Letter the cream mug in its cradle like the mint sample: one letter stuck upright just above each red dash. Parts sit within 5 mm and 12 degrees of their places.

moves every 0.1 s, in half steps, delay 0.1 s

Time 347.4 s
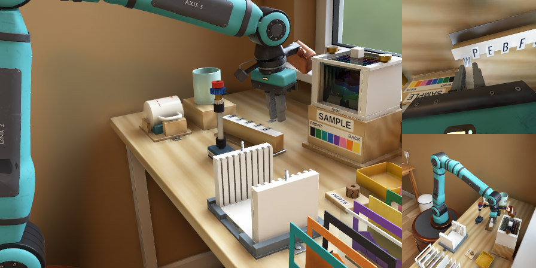C522 R539597508511599508443499582017

R425420546502568511500
R419434544501586513500
R419448540500594514500
R422460538500596514500
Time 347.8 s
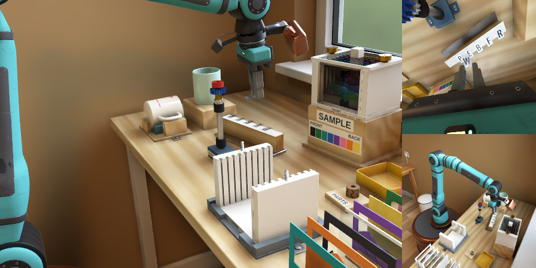C522 R526584516508600506481496598016

R423466535500598512500
R423472535499598510500
R423476532498600508500
R426484533498600508500
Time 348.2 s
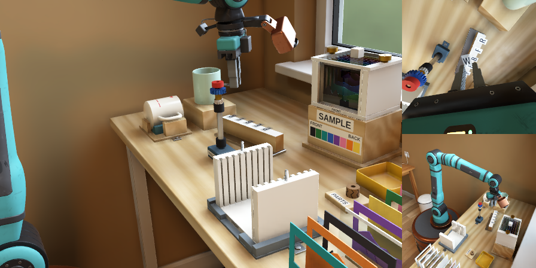C522 R513579522503600502539497592016

R428486532499600510500
R428490532503598512500
R428492529505598516500
R428494529507598522500
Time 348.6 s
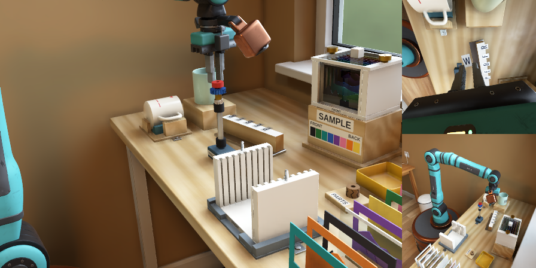C522 R501577528498600502585500553016

R428498529508596528500
R431502530510594534500
R430504528509592540500
R430508528507588545500
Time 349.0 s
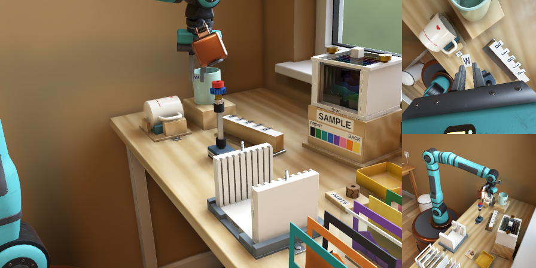C522 R488577533486598511599514498016

R431512530506586551500
R431518530504582559500
R431524530502578563500
R429534531500572567500
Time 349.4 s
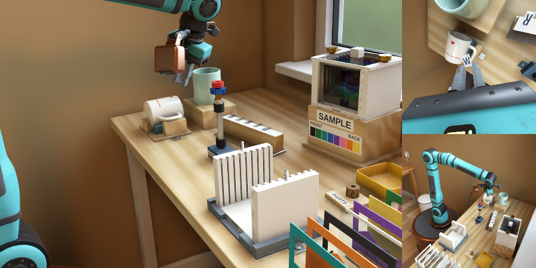C522 R476580538467590527576542451016

R430544535498562563500
R439556532499544550500
R453560527501526531500
R471550518
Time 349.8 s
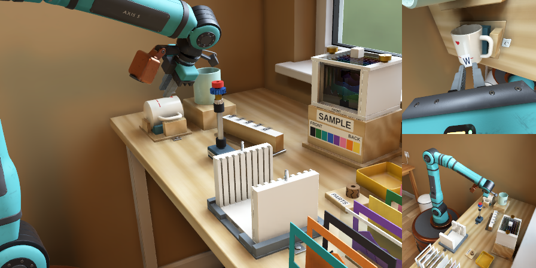C522 R465588544449576540537561430016

R485534510500504504500
R493516504
hold
hold
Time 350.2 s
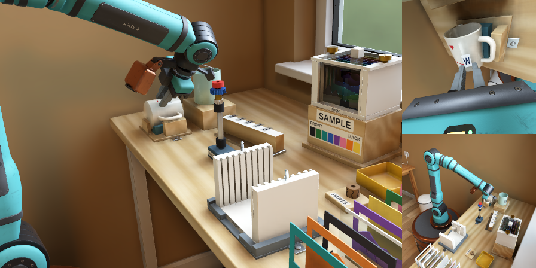C522 R462594546448574542532563429016

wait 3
R499500498
hold
hold
R499498498
hold
hold
R497502502
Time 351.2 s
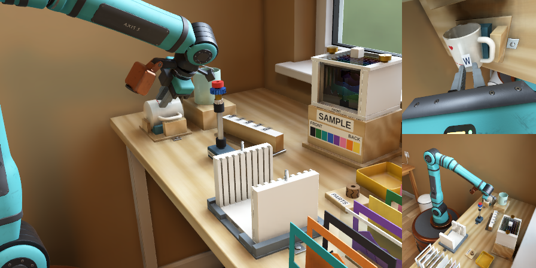C522 R462594546448574542532563429016

R494506506
R493510507
R494508506
hold
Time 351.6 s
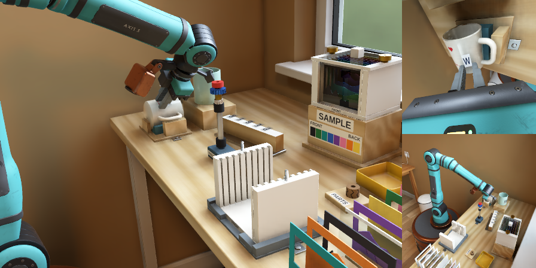C522 R462596547448574542532563429016

R498502501
R498500501
hold
hold
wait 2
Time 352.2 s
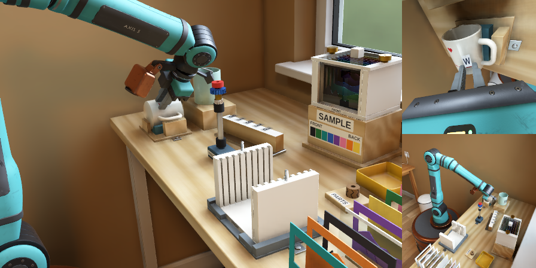C522 R462596547448574542532563429016

hold
R498500501500500500510
hold
hold
hold
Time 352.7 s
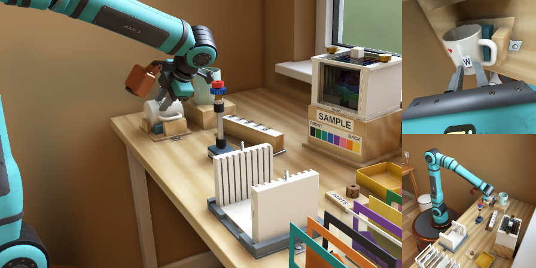C522 R462596547447574542532563429026

hold
R497498499502500499492
hold
R497498499500500500504
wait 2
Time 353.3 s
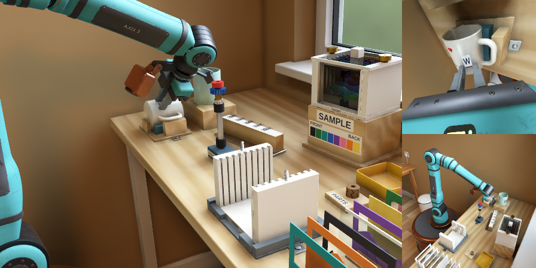C522 R462596547448574542533563430018

hold
R500492496
R505488492
R518488498
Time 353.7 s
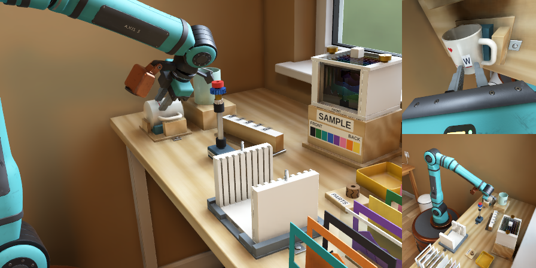C522 R462596547447574542532563429024

R529492508500500500482
R526498512
hold
hold
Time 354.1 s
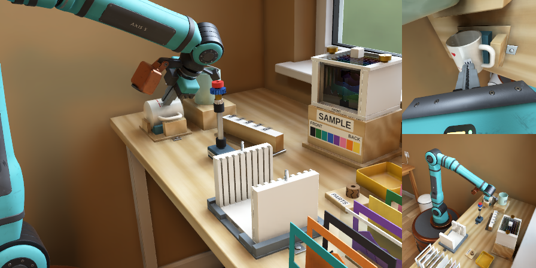C522 R466595548447574542532563429003

R497498499502500499500
R493506504
R491512508
R493510507
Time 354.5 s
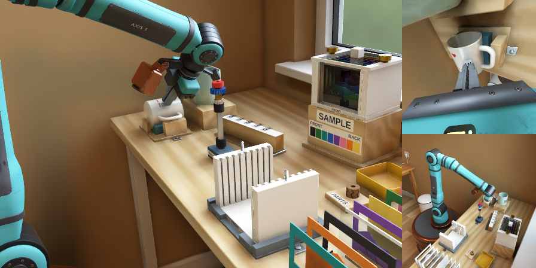C522 R466596548448574542533563430003

R497502502
R498502501
hold
hold
hold
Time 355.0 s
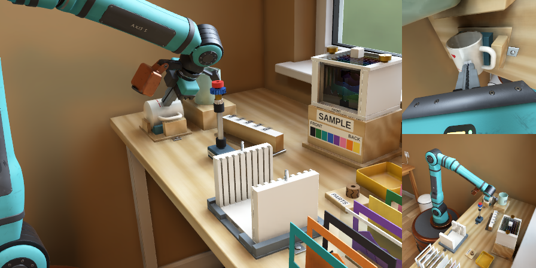C522 R466596548447574542533563430003

hold
R498500501
R501496497
R501492494
R492490491
R482494490
R481504496
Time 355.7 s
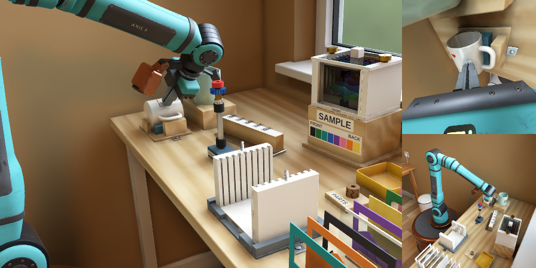C522 R466595548447574542533563430003

R486510504
hold
R497502502
hold
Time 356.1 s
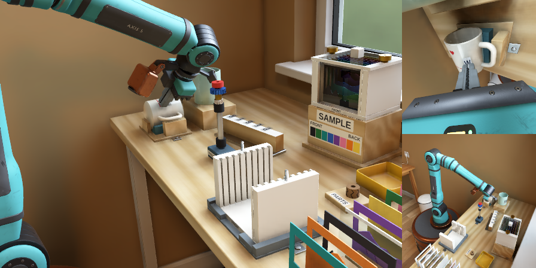C522 R464596548448574542533563430003

R498500501
R501496497
R500492493
R492492491
R484494489
R482502495
